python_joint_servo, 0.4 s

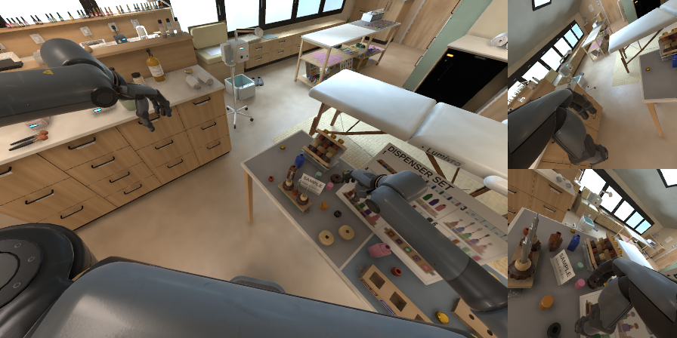R joints -2 57 -21 119 34 -55 30, 518 -295 1004, 0 1 -100, 98 19 1, 72, tips 17 2 123, 28 91 125, 6 91 125, -17 91 121. L joints 77 116 -81 128 86 -45 32, 520 391 1244, 0 0 -100, -100 8 0, 62, tips 16 -7 124, 27 -86 125, 6 -86 124, -16 -86 121. Torso joints 831. Base. Camera 124 13 1578, 60 10 -79, 17 -99 0
right.servo_j([-0.027, 1.003, -0.373, 2.076, 0.587, -0.952, 0.523])
right.gripper.move(0.072)
right.move_thumb(0.017, 0.002, 0.123)
right.move_index(0.028, 0.091, 0.125)
right.move_middle(0.006, 0.091, 0.125)
right.move_ring(-0.017, 0.091, 0.121)
left.servo_j([1.350, 2.028, -1.413, 2.234, 1.496, -0.779, 0.558])
left.gripper.move(0.062)
left.move_thumb(0.016, -0.007, 0.124)
left.move_index(0.027, -0.086, 0.125)
left.move_middle(0.006, -0.086, 0.124)
left.move_ring(-0.016, -0.086, 0.121)
torso.move(0.831)
base.move(0.000, 0.000, 0.000)

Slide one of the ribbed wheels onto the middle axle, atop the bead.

right.servo_j([-0.286, 0.881, -0.323, 2.174, 0.226, -1.018, 0.826])
right.move_thumb(0.017, 0.003, 0.123)
right.move_index(0.027, 0.091, 0.125)
right.move_ring(-0.016, 0.091, 0.121)
left.servo_j([1.350, 2.028, -1.413, 2.235, 1.495, -0.779, 0.560])
left.gripper.move(0.063)
left.move_middle(0.006, -0.087, 0.124)
